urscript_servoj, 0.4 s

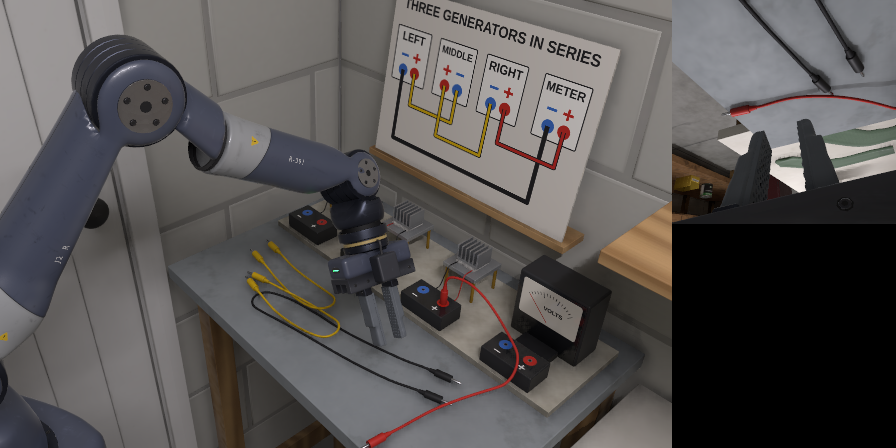R joints 38 49 71 -36 69 104, 389 -418 106, -39 -39 -83, 78 -62 -8, 25. Torso joints 526. Camera -298 -570 760, 79 26 -56, 32 -95 0
servoj([0.6701, 0.8497, 1.2383, -0.6327, 1.2077, 1.8232])
rq_move(198)
set_torso([0.526])

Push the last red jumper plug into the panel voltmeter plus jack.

servoj([0.7967, 0.8720, 1.1685, -0.4094, 1.3071, 2.2766])
